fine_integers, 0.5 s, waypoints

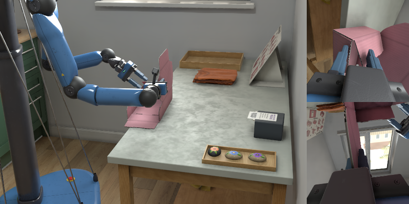R 563 -172 923, 40 92 -2, -91 40 -8, 7. L 502 50 849, 73 -30 -61, 56 -23 79, 45. Base. Camera 269 -1942 1530, 13 92 -37, 99 -15 -3
56269,-17190,92335,-9620,13524,8314,650,50157,4968,84931,19181,12790,6282,4513,0,0,0

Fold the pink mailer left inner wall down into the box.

56271,-17051,92317,-9582,13504,8365,49,50262,4345,84531,19233,12852,6229,4485,-4,47,6
